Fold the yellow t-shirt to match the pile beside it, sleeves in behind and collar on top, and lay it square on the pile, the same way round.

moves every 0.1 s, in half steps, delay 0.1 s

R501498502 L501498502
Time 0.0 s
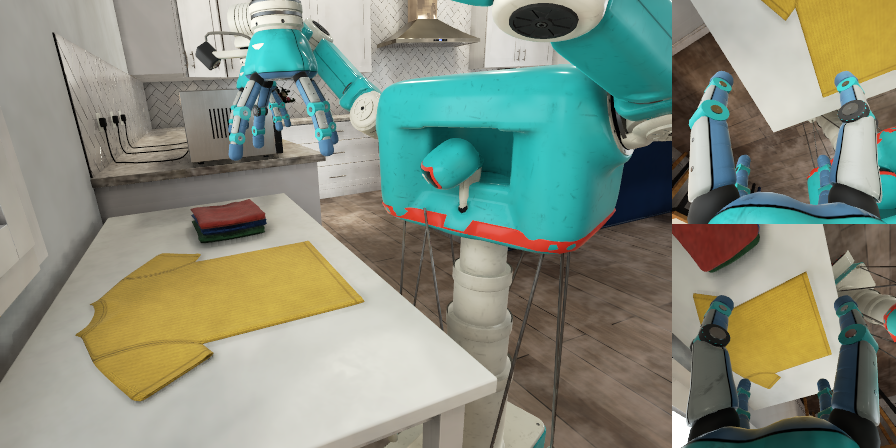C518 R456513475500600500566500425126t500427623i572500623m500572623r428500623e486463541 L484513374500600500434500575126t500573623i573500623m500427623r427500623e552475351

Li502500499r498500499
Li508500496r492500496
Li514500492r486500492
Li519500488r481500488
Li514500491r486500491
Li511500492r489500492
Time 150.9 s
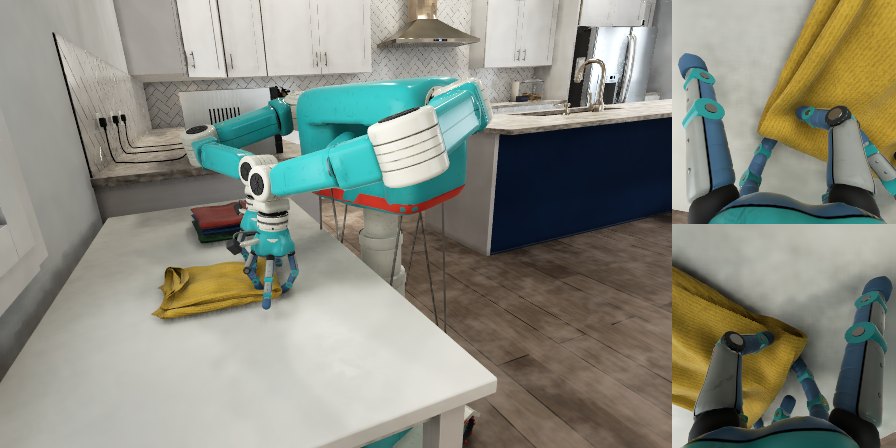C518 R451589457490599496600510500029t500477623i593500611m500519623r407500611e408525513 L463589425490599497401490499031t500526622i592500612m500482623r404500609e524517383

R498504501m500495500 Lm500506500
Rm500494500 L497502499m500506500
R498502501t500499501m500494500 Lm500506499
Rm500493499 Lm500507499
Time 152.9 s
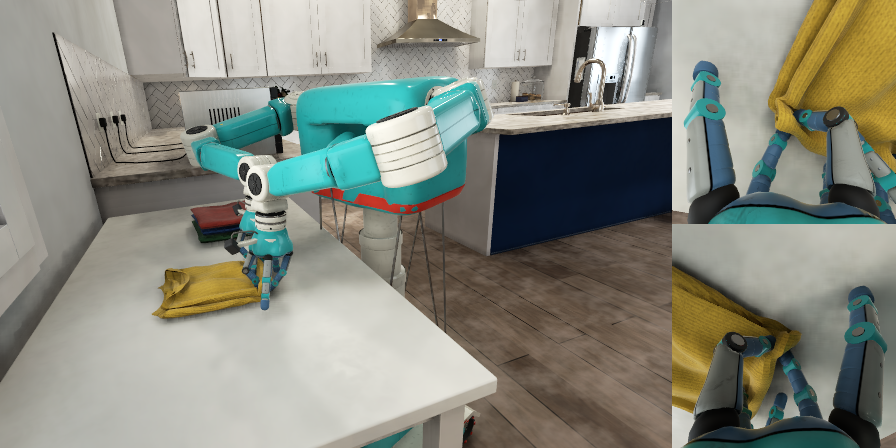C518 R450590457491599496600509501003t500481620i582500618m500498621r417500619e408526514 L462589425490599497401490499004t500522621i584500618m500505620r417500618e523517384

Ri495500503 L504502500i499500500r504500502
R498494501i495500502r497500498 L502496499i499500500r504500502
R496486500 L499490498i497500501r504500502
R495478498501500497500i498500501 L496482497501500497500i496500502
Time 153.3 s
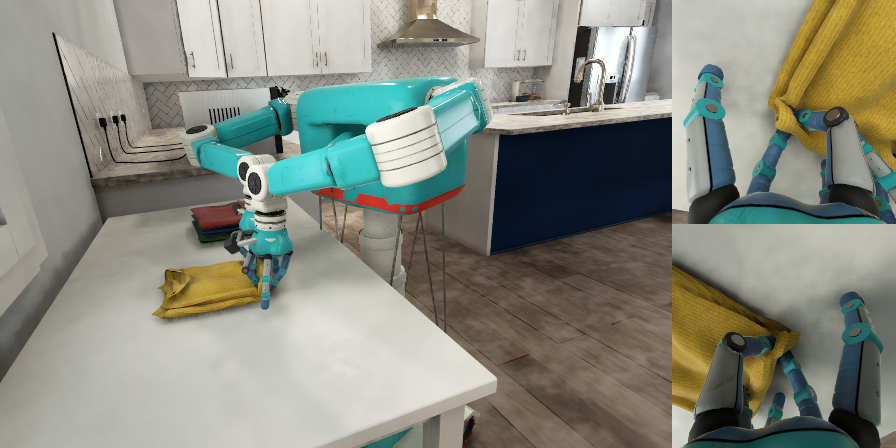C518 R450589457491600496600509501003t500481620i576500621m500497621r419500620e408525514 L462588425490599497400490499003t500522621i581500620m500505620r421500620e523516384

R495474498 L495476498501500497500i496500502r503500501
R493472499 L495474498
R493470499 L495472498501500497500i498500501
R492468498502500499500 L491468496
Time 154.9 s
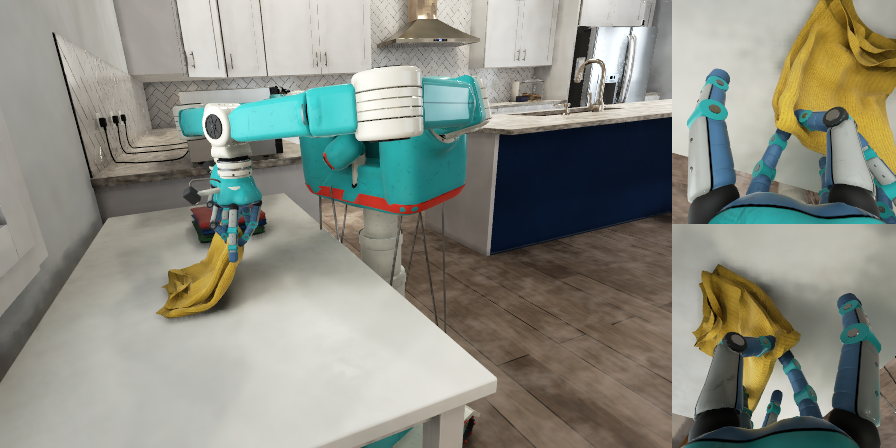C518 R439561453496600498600504501003t500481620i575500622m500498621r418500619e404510516 L452561421497600498400497499003t500522621i576500622m500505620r425500622e518503387

R477456492501500497500 L476456490
R476456490 L476456490t500473483
R477456492 L474456490500500500500
R478456494501500497500 L476458490501500497500
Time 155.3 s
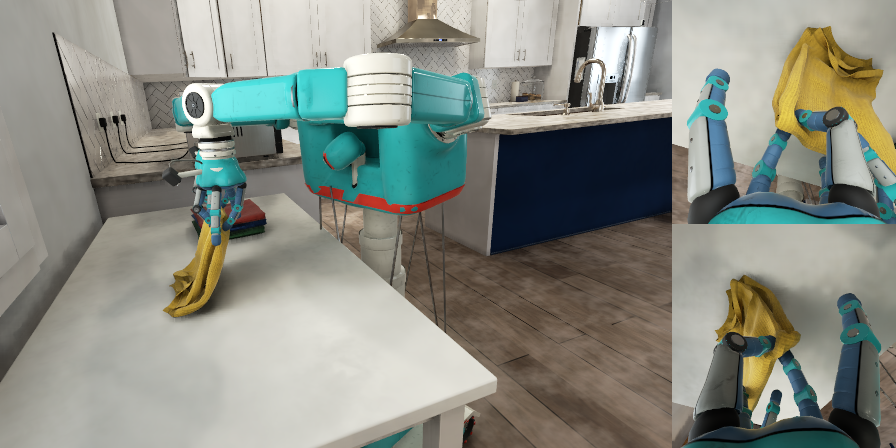C518 R435553451498600499600502501003t500481620i575500622m500498621r418500619e404505517 L447553418498600499400498499003t500522621i576500622m500505620r425500622e515498390

R478456494 L478456494
R481456495 L481456495
R484456495 L486456496501500497500
R487456498501500497500 L489458497
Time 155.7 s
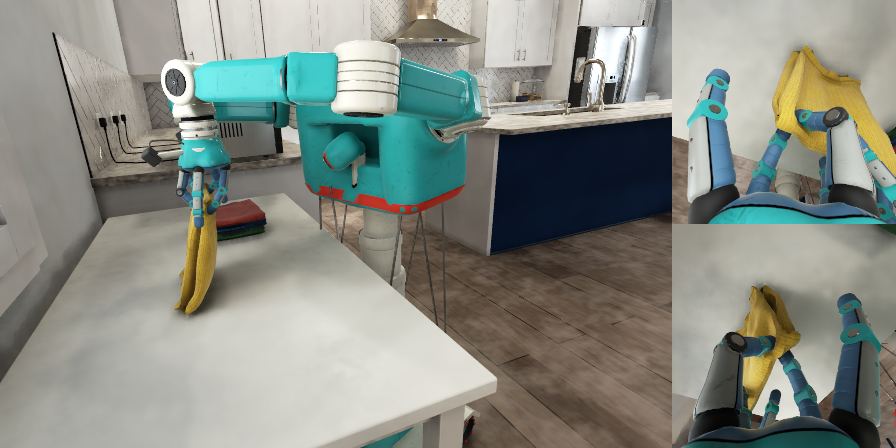C518 R429543450499600500600501501003t500481620i575500622m500498621r418500619e404500517 L441543416500600500400500499003t500522621i576500622m500505620r425500622e511494394

R490458499e504468500 L493458499
R493460499501500497500e505460502 L494460501501498497500
R493460499e505466502 L497458502
R491460500501500497500e504478500 L497460502
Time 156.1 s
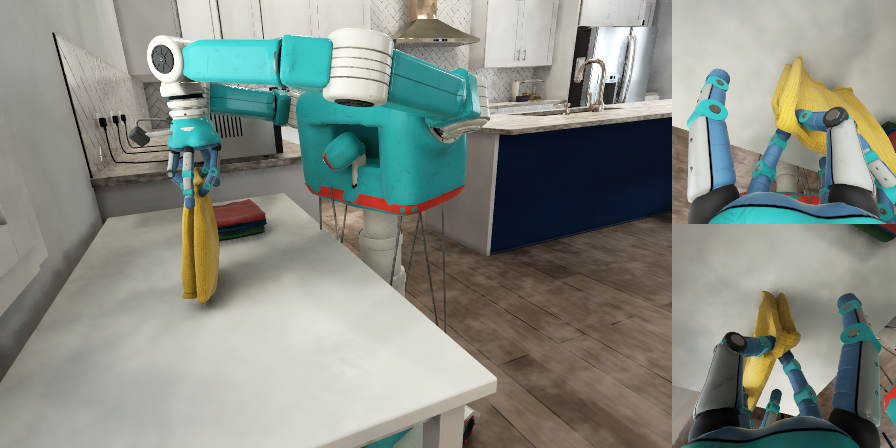C518 R427534449501600500600499502003t500481620i575500622m500498621r417500619e405493517 L439535416502600500400502498003t500522621i576500622m500505620r425500622e508490397

R494462501501498497500e505474502 L497462502502498499500
R497464502e508464502 L498464501501498497500
R497464502502498499500e508470502 L499464503501498497500
R497464502501498497500e506480499 L499464503501496497500
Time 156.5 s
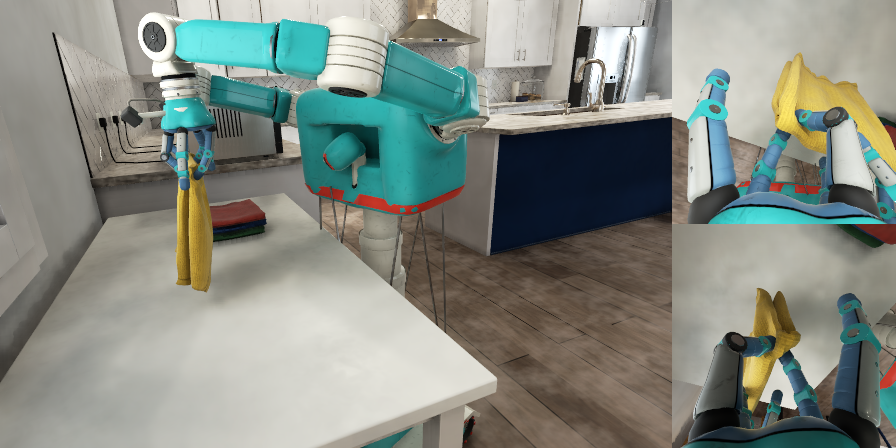C518 R425527449503600501600497503003t500481620i575500622m500498621r417500619e406487518 L438527416503600501400503497003t500522621i576500622m500505620r425500622e507487400

R497466499499496498500e506482499 L498468501
R498470501e506482499 L499470503499498498500
R499472503502498499500e507480501 L501472502
R499474503501498497500e507480501 L501472502502498499500
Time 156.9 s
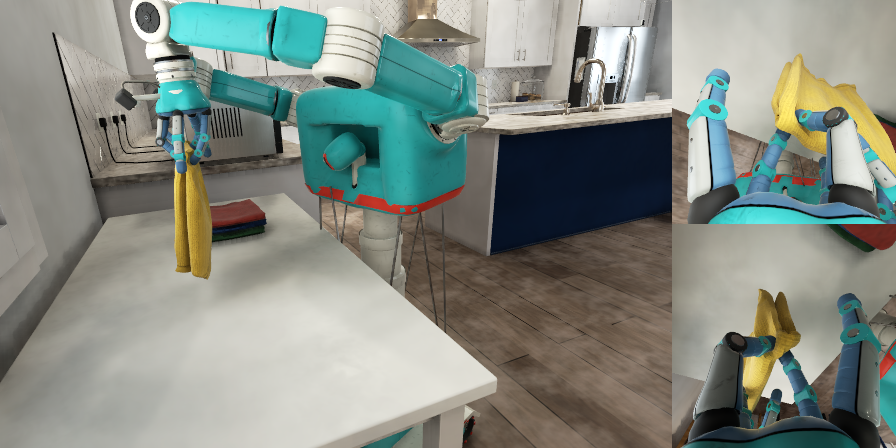C518 R424520449504600501600496505003t500481620i575500622m500498621r417500619e408483518 L438521416505600501400505495003t500522621i576500622m500505620r425500622e505483403

R501476502501498497500e507482501 L501476502502498499500
R501484502e504488500 L501486502
L501492502
hold
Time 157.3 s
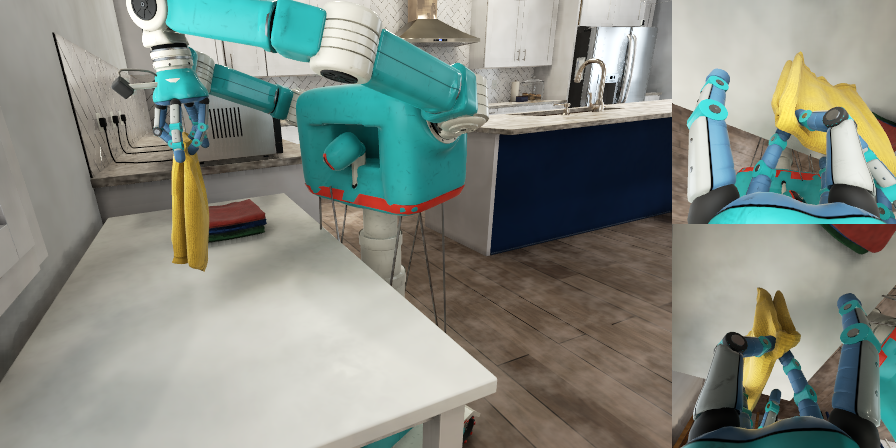C518 R424517449505600502600495506003t500482620i575500622m500498621r417500619e409479518 L438517417505600502400506494003t500522621i576500622m500505620r425500622e505481405

hold
hold
hold
hold
hold
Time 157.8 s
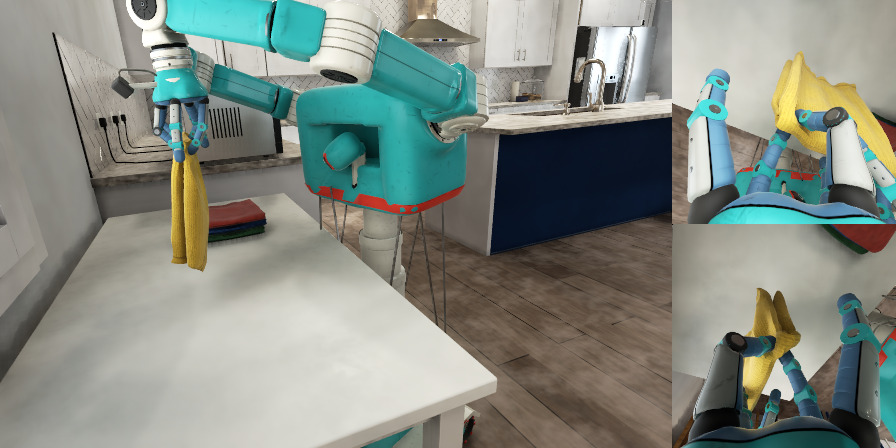C518 R424517449505600502600495506003t500482620i575500622m500498621r417500619e409479518 L438517416505600502400506494003t500522621i576500622m500505620r425500622e505481405

hold
hold
hold
R497496504500496500500 L504496507499494498500
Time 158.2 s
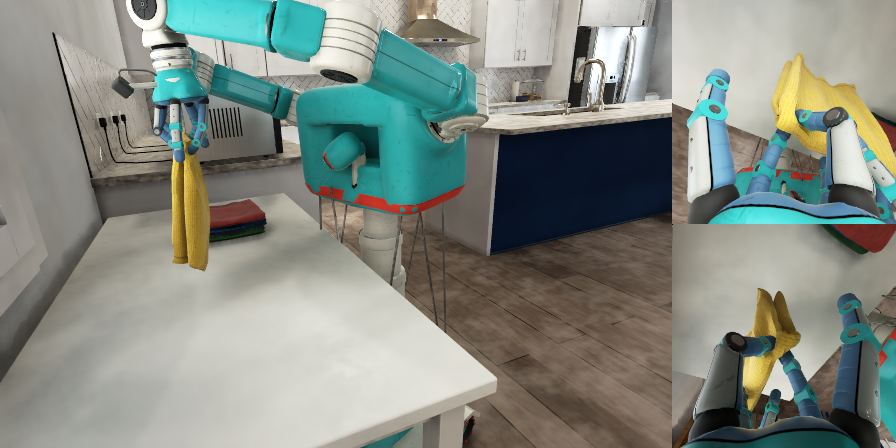C518 R424517449505600502600495506003t500482620i575500622m500498621r417500619e409479518 L438517416505600502400505494003t500522621i576500622m500505620r425500622e505481405

R493494508500492500500 L504494511499490498500e500492504
R491492509500488500500 L504492516501490497500e502484508
R491492509500488500500 L504492516502488499500e503486505
R490494510500488500500 L504492516502486499500e500492504
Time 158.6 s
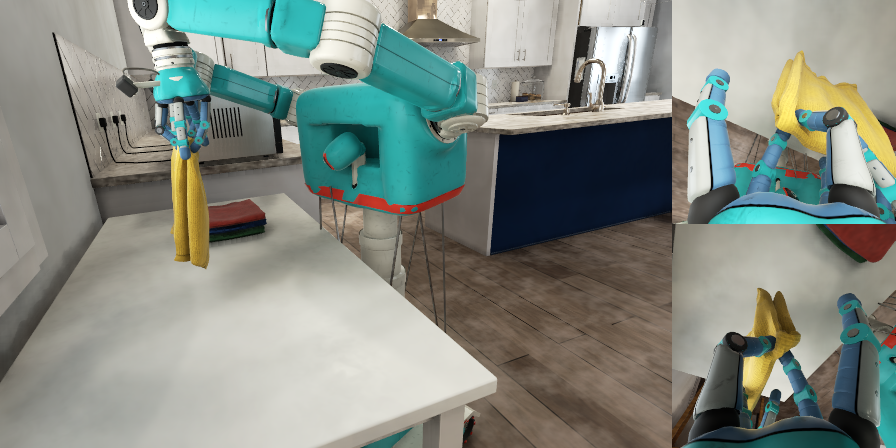C518 R422516450505600503599495513003t500482620i575500622m500498621r417500619e409479519 L438517419507600503401507488003t500522621i576500622m500505620r425500622e505479406

R490494510500486500500e498490513 L505492518501486497500
R488492511500486500500e500486512 L505492522501486497500
R489492513500486500500e498490513 L505492525501486497500
R489494513501484497500e497494511 L505492525503484496500
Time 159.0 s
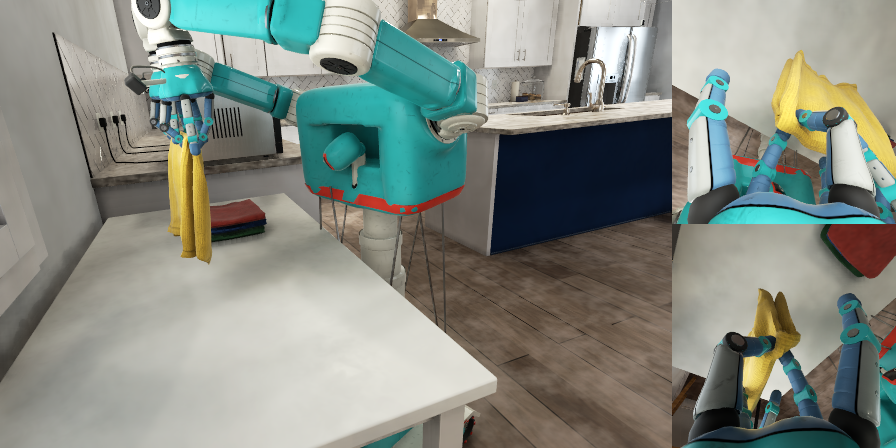C518 R419515452505600503597495522003t500482620i575500622m500498621r417500619e408477521 L439516423508600504403509477003t500522621i576500622m500505620r425500622e505478407

R488492511501482497500 L505492525503482496500
R486492512502482499500 L505492525503482498500
R487492514500482500500e497494511 L504490528503482498500
R487492514500482500500e501484513 L503490530503482496500
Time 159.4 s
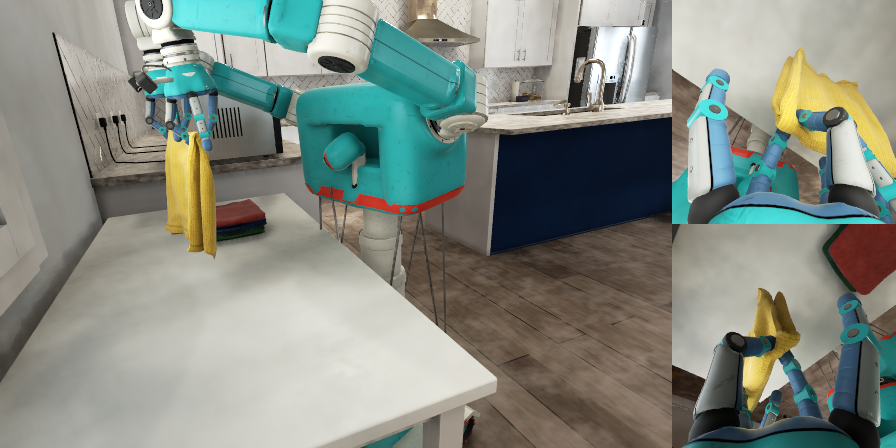C518 R416515454505600505593493535003t500482620i575500622m500498621r417500619e407477523 L440515428509599508407511465003t500522621i576500622m500505620r425500622e504477408

R488492516502482499500 L504492532503482496500
R487492514502480499500 L504492532503480498500
R487492514502480499500 L503492530503480498500
R485492515502480499500e500492512 L502492533504480495500
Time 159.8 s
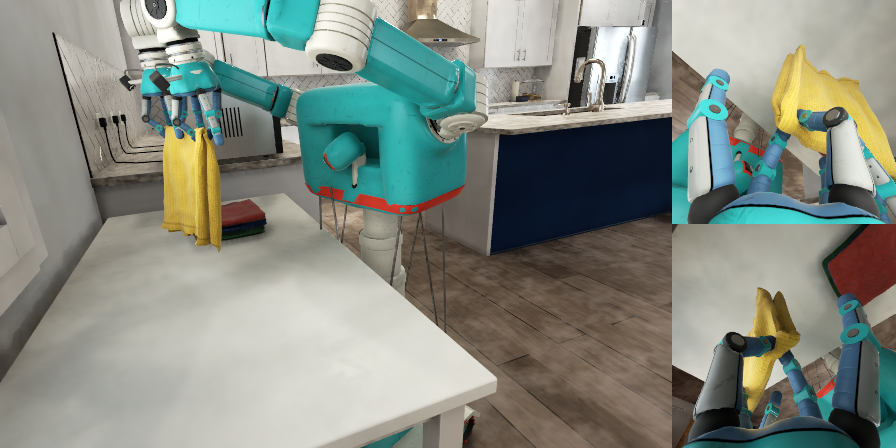C518 R413514457505600506587492548003t500482620i575500622m500498621r417500619e407475525 L440513435510599511413514452003t500522621i576500622m500505620r425500622e503476410

R486492517502478499500e502486512 L502492536504478495500
R488492516502478499500e500492512 L503492537505478497500
R487492514502478499500e499496510 L501492538505478497500
R487494514502478499500e500492512 L499492539505478497500
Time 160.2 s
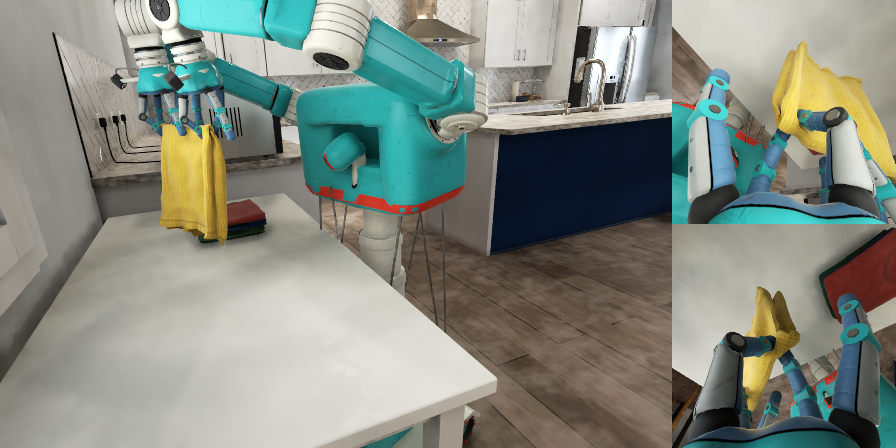C518 R410512460505600508579491561003t500481620i575500622m500498621r417500619e407473528 L440512442510598517422519440003t500522621i576500622m500505620r425500622e502476412

R488494516502478499500e502486512 L499494539505478497500
R489492518502478499500 L500494541505478497500
R491492517502476499500 L499494539505478497500
R488496516502476499500e501492511 L497494540508476498500
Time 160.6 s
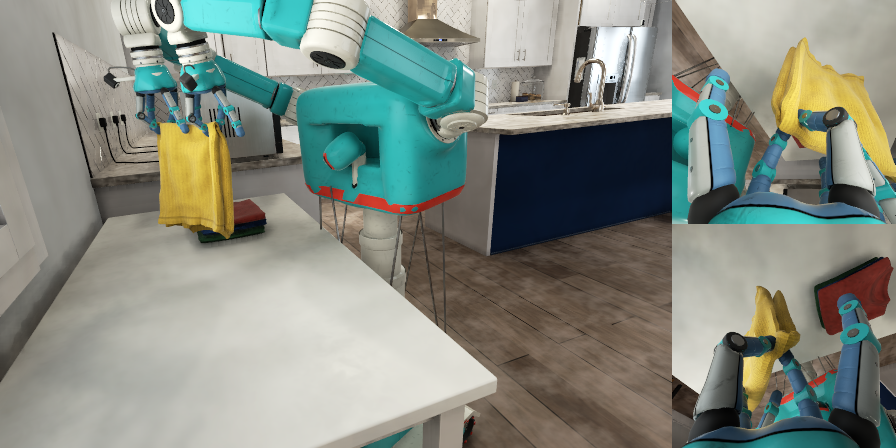C518 R407512464504599510567490573003t500481620i575500622m500498621r417500619e407471530 L440511451510597522434523428003t500522621i576500622m500505620r425500622e501475414

R488496516502478499500e504486511 L498494542508476498500
R493494516503478501500e501492511 L499494544506478499500
R494494517503478501500e499498510 L499494544506478499500
R493496520502478499500e497498511 L497494543508478498500
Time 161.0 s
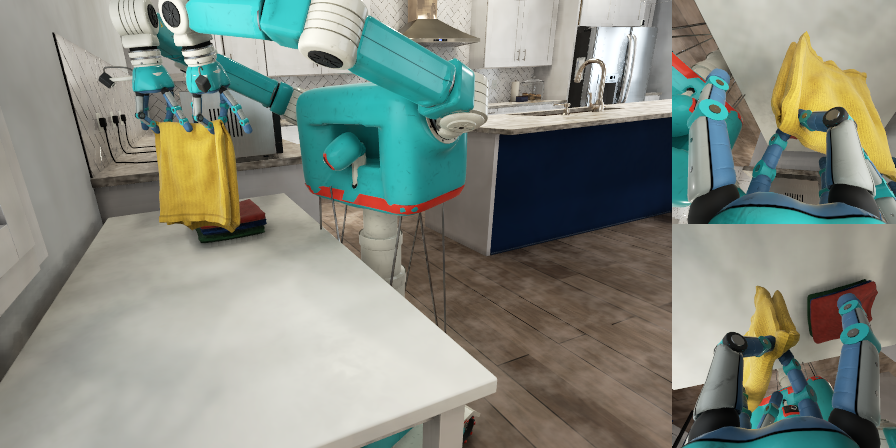C518 R405511466503599512555488583003t500481620i575500622m500497621r417500619e407469532 L439511459507596528446527420003t500522621i576500622m500506620r425500622e500474416

R495494519503476498500e501492513 L497494543509478500500
R496494518504478500500e504486511 L498494545509478500500
R498496517503478501500e502490512 L499496544509478500500
R499496519503478501500 L499496544509478500500
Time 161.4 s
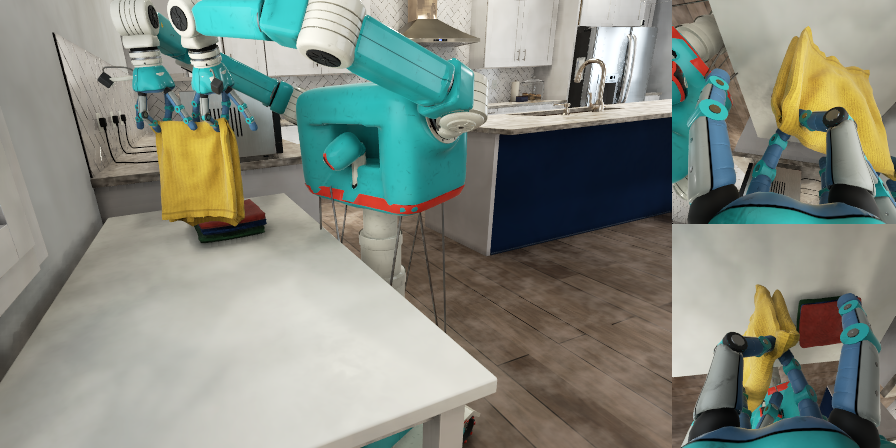C518 R403511471500599515539486591003t500482620i575500622m500497621r417500619e407468535 L438510470502594535462533414003t500522621i576500622m500506620r425500622e500474417

R498496522503478501500 L499496544507478501500
R500494521503480501500 L499494544507478501500
R502496520504480500500e502492515 L499496544507480501500
R502496520504480500500e506484515 L497496543508480502500
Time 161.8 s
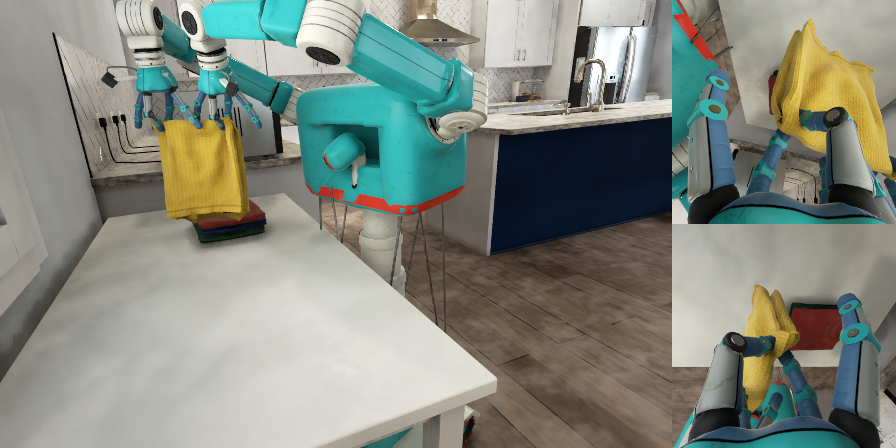C518 R402511475498598517524484596002t500482620i575500622m500497621r417500619e407467538 L437510479496591541476538411003t500522621i576500622m500506620r425500622e500473418

R502496520503480501500e504486516 L497496540508480502500
R504496519503480501500 L497496540510480501500
R505496520503482501500 L497496540508482502500
R505496520503482501500 L499496539508482502500
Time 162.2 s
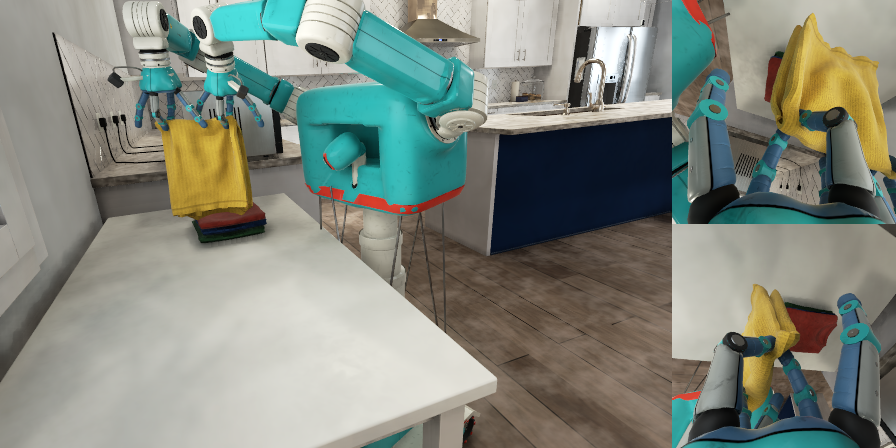C518 R402510479494598519509481598002t500482620i575500622m500497621r417500619e408464541 L436510488488588545489544411003t500522621i576500622m500506620r425500622e500472420

R504496519503482501500 L499496539508482502500
R504496519503484501500 L500496537506484503500
R505498518503486501500 L499496535506484503500
R505498518503486501500 L498496533506486503500
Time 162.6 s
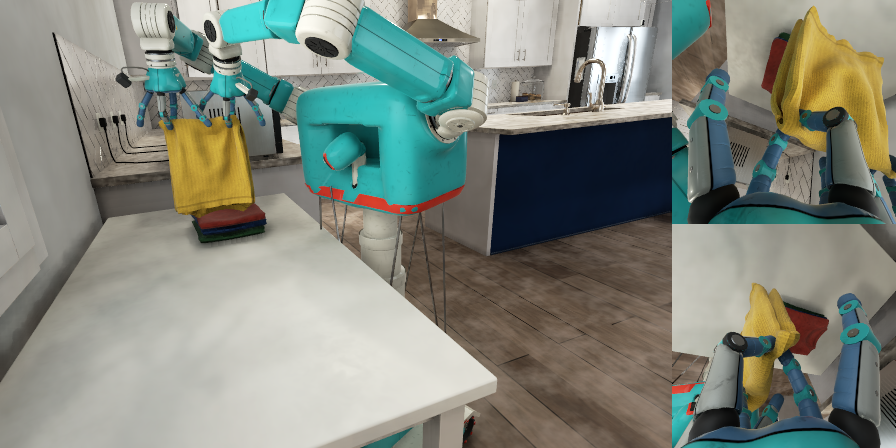C518 R403510483491598520497480598002t500482620i575500622m500497621r417500619e407464545 L435509496480586548499548413003t500522621i576500622m500506620r425500622e500470422

R505496518503486501500e504490516 L497496531505486502500
R505496518503486501500e509484516 L499498531505486502500
R506496515503488501500e508488514 L499496528506488503500
R505496513503488501500e502494512 L500496525506490503500
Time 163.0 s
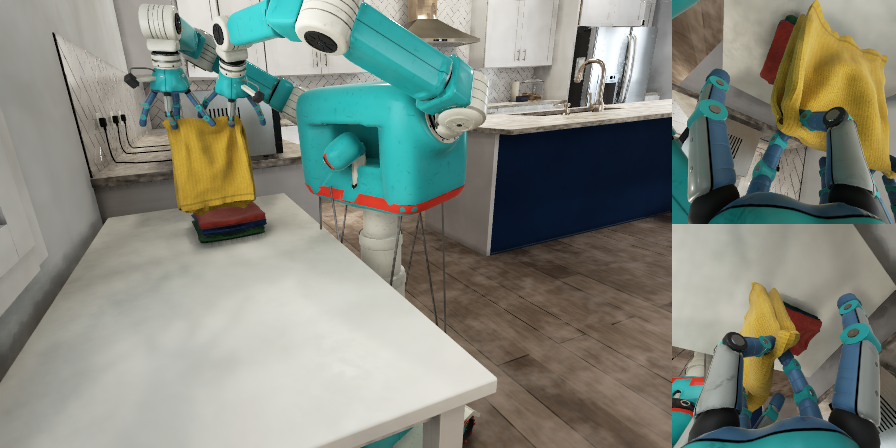C518 R403510486488597521487478597002t500482620i575500622m500497621r417500619e408463548 L434509503474583549507552415003t500522621i576500622m500506620r425500622e500468425

R504496511502490499500 L498496522504490503500
R503498510500494500500 L499496514
L501498506
hold
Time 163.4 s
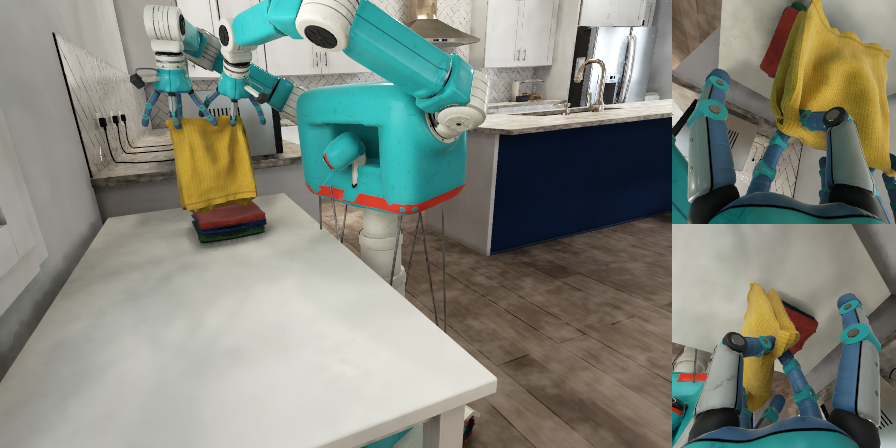C518 R404510488487597521482477596002t500482620i575500622m500497621r417500619e408462550 L434509507470582549511554417003t500522621i576500622m500506620r425500622e500466427

R502496499
hold
hold
hold
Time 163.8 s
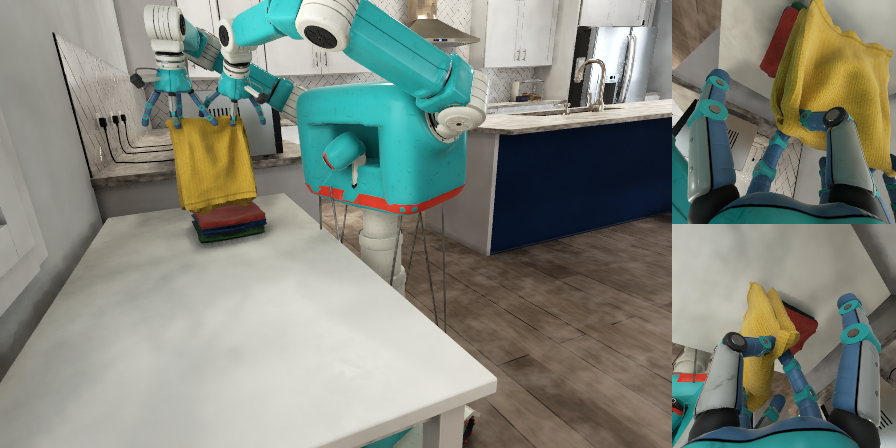C518 R404510488487597521482477596002t500482620i575500622m500497621r417500619e408462550 L434509507470582549511554417003t500522621i576500622m500506620r425500622e500466427

R503496501
hold
hold
hold
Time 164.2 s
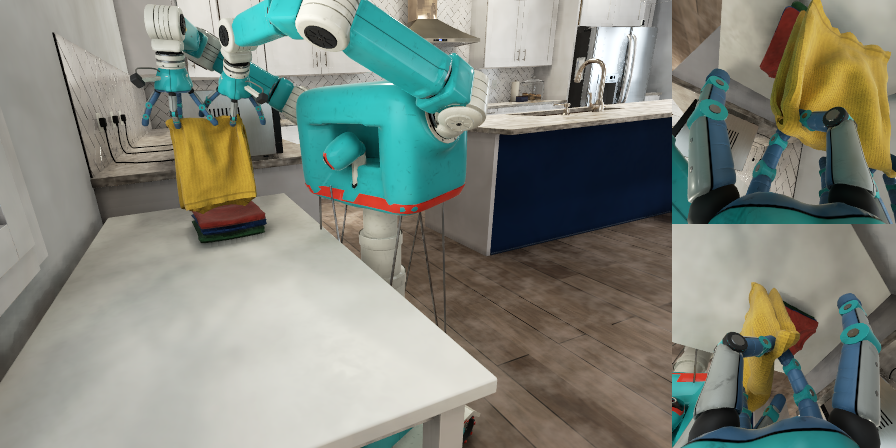C518 R404510488487597521482477596002t500482620i575500622m500497621r417500619e408462550 L434509507470582549511554417003t500522621i576500622m500506620r425500622e500466427

hold
hold
hold
hold
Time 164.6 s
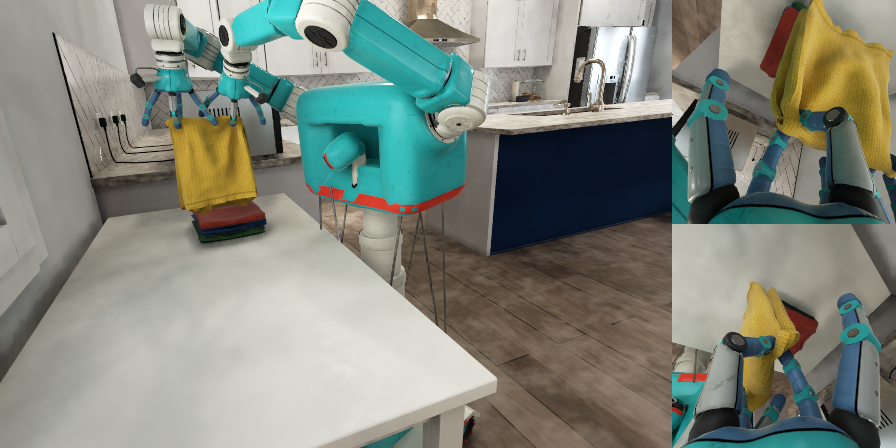C518 R404510488487597521482477596002t500482620i575500622m500497621r417500619e408462550 L434509507470582549511554417003t500522621i576500622m500506620r425500622e500466427

hold
hold
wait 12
B500500503
B500500512
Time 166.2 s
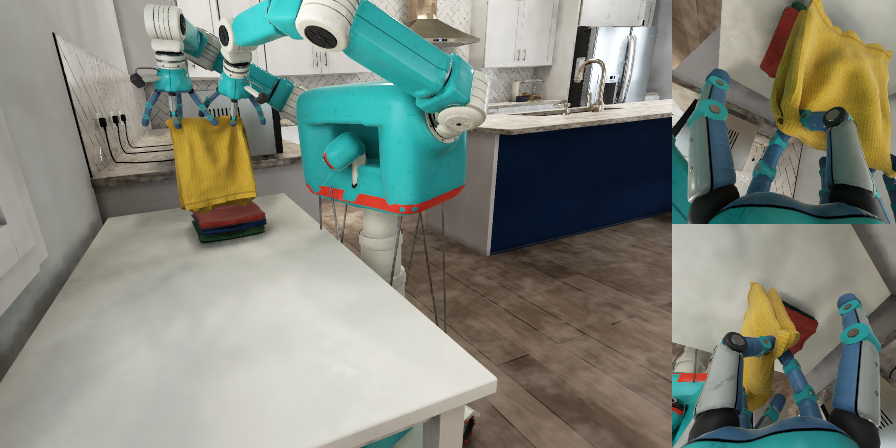C518 R404510488487597521482477596002t500482620i575500622m500497621r417500619e408462550 L434509507470582549511554417003t500522621i576500622m500506620r425500622e500466427

B500500524
B500501535
L502496499500498500500 B500502544
R501498497 L501498497 B500503552
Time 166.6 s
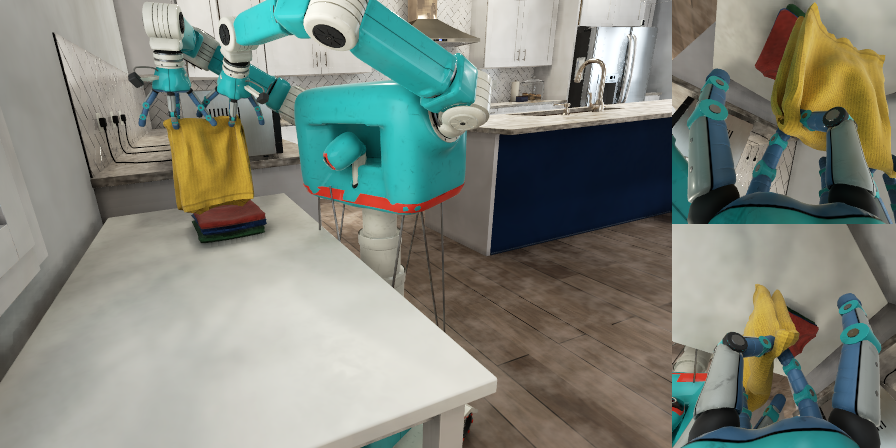C518 R405510482486597520476477594002t500482620i575500622m500497621r417500619e405462544 L434509502467582547516554417003t500522621i576500622m500506620r425500622e504466426

B500504560
Rm500466460 B500506566
B500508570
R502498499 B500511574
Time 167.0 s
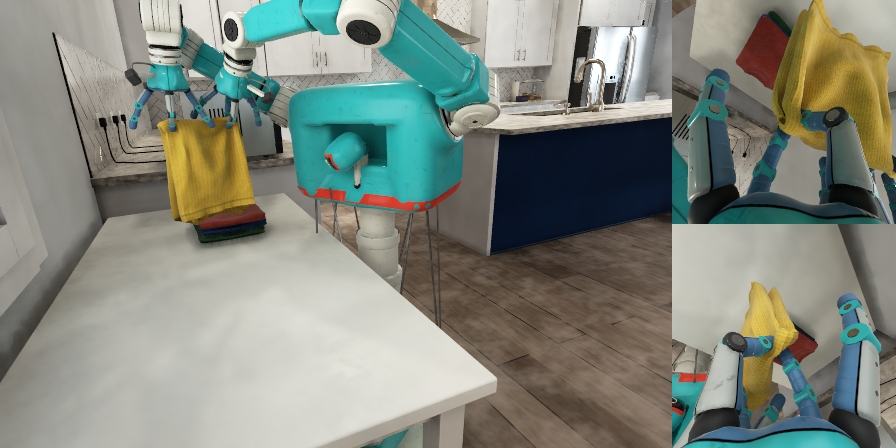C518 R411510461482597517460477589002t500481620i575500622m500497621r417500619e400462523 L435509486459582541530554422003t500522621i576500622m500506620r425500622e518466425

B501513578
L502496499 B502516579
B502518575
B501521567
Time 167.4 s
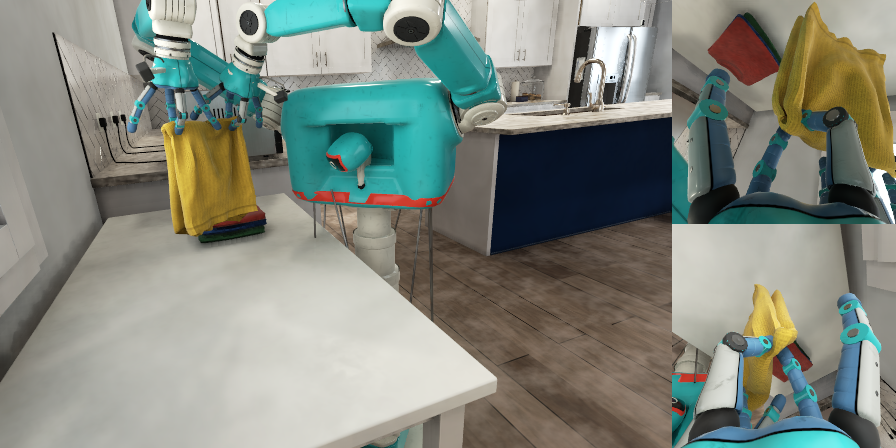C518 R424510436479597513440477577002t500481620i575500622m500497621r417500619e399462493 L442509466451582530548554431003t500522621i576500622m500506620r425500622e536466426

B501524561
L501498502 B501526560
B501529552
B500530545
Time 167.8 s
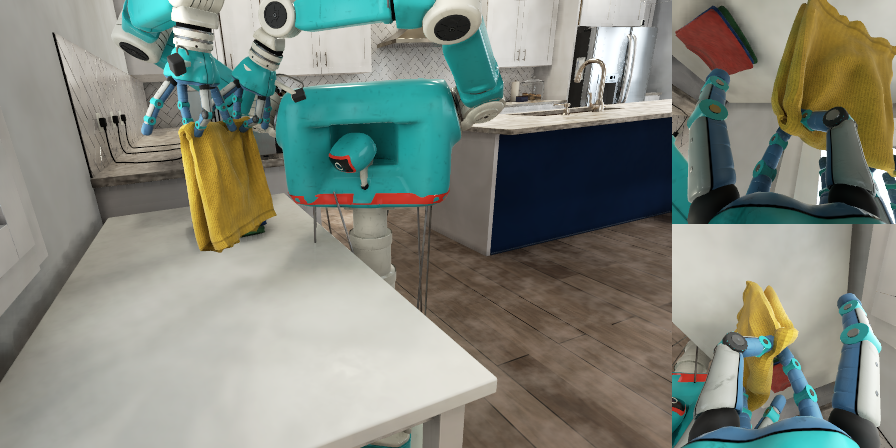C518 R439510416477597508426477563002t500481620i575500622m500497621r417500619e403462467 L450509449446582519561554443003t500522621i576500622m500506620r425500622e552466430

R498496505 B500533535
B499535526
L501498502 B498536515
L498498505500500500500 B498537509
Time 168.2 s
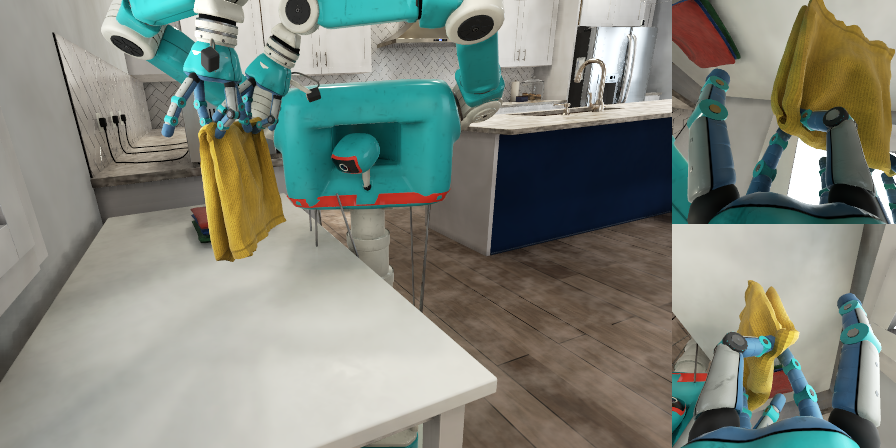C518 R450510406476597505418477553002t500481620i575500622m500497621r417500619e408462451 L457509440444582512568554451003t500522621i576500622m500507620r425500622e560466433

L498496508 B494537507
B484538501
B471535517
B461533525
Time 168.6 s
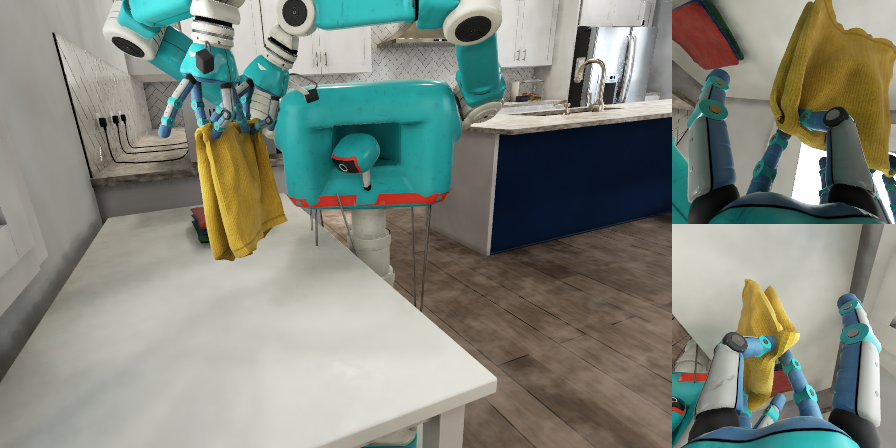C518 R447510409476597506420477555002t500481620i575500622m500497621r417500619e406462457 L455509443444582514566555449003t500522621i576500622m500507620r425500622e558466434

B452532526
B444531526
B437530526
B433528526
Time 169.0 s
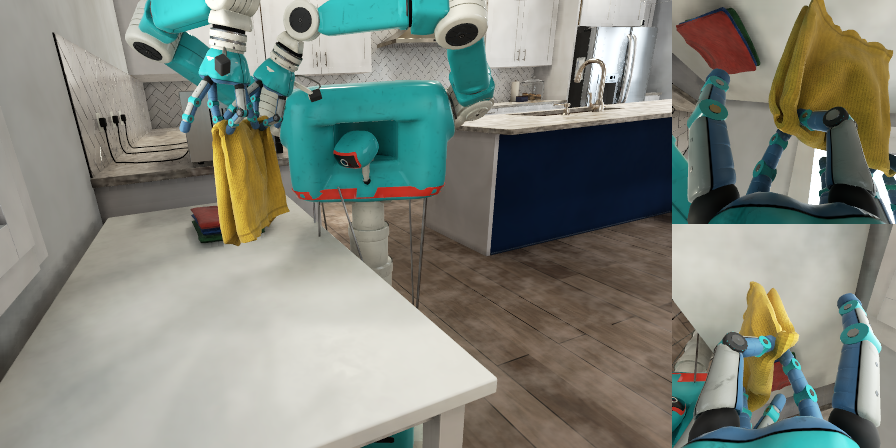C518 R449510429476597506420477555002t500481620i575500622m500497621r417500619e408462476 L457509463444582514566554449003t500522621i576500622m500507620r425500622e560466453

L502496503 B432527527
B432526527
B435525527
B441524528
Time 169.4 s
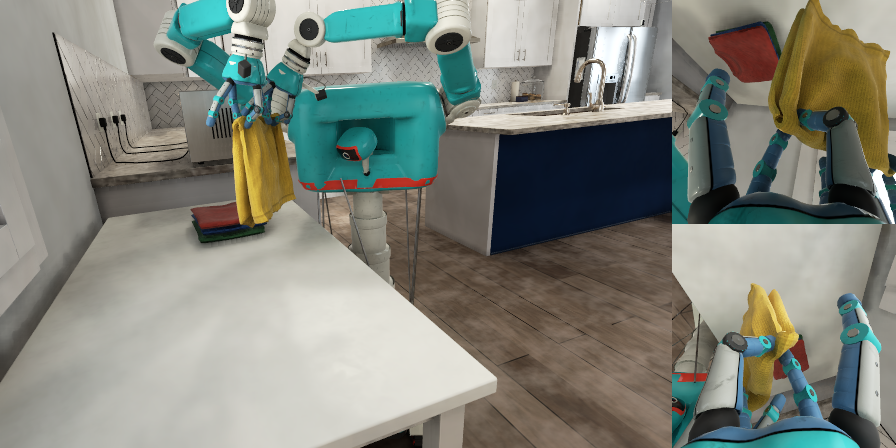C518 R451510457476597506420477555002t500481620i575500622m500497621r417500619e410462503 L459509491444582514566554449003t500522621i576500622m500507620r425500622e562466480

R500498500 B449523528
B458522528
B468522528
B480522528
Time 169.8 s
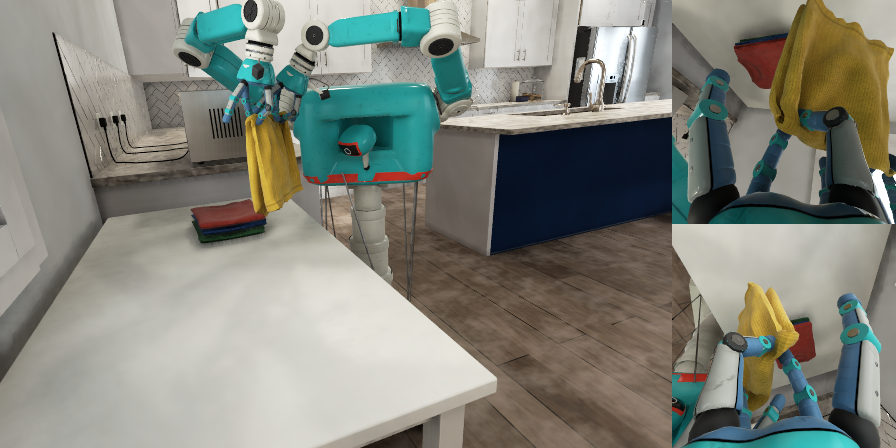C518 R452510477476597505420477555002t500481620i575500622m500497621r417500619e411462524 L460509511444582514566554449003t500522621i576500622m500507620r425500622e563466501

B491522525
B495522514
B496522489
R493494508 L494496510 B497522473
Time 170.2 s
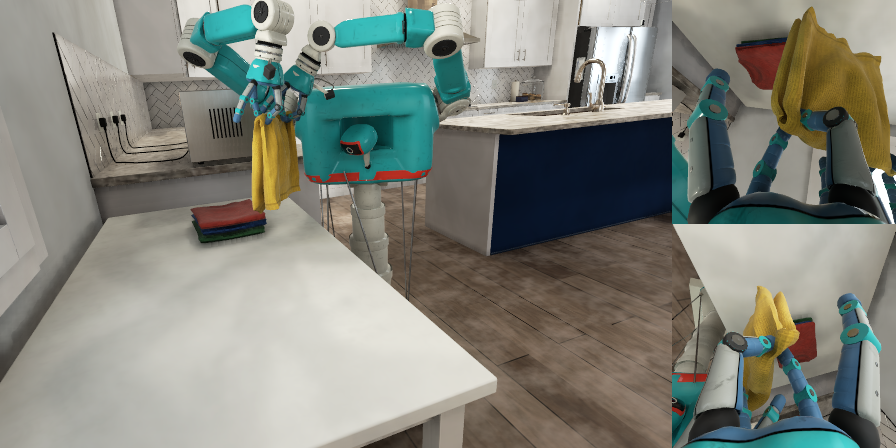C518 R457510477476597505418477552002t500481620i575500622m500497621r417500619e414462523 L464509511443581512568555451003t500523621i576500622m500507620r425500622e566466506

R497494511 B497521461
B496520449
R497500499 L497500499 B496519443
B497517440
